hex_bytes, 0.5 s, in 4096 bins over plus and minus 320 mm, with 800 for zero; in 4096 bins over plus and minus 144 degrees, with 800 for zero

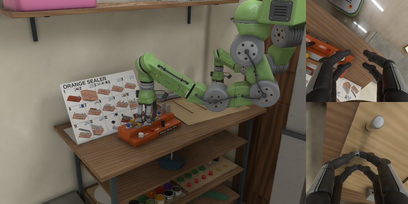R 421 679 1805, 0 100 0, -57 0 -82, 8, tips 18 -11 146, 18 13 146, -18 6 146, -18 -5 146. L -28 554 1130, 0 100 0, -32 0 -95, 28, tips 18 22 147, 18 -22 146, -18 -22 147, -18 22 147. Base. Camera 716, 0 38 92, 100 1 0

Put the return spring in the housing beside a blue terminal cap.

7FB82D7507FF8017E9FFF800800800800800800800800800800802807800800800800800800C5F800800800800800800800800800800800800800800800
